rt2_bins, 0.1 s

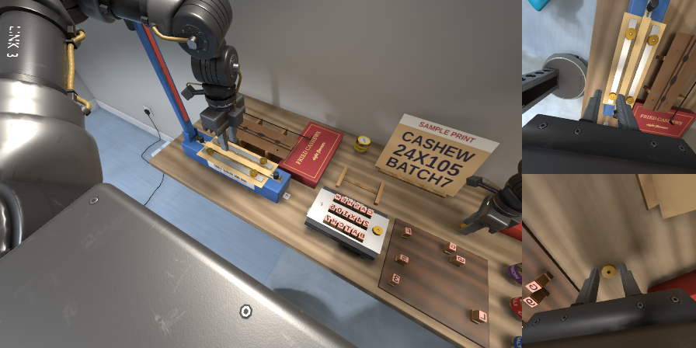R 661 -360 12, 0 0 -100, 96 -27 0, 36. L 431 330 208, 0 0 -100, 100 -1 0, 27. Base. Camera 114 38 621, 52 31 -80, 51 -86 0

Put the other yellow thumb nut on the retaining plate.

0 128 128 127 128 128 128 172 128 128 128 128 128 128 192 128 128 128
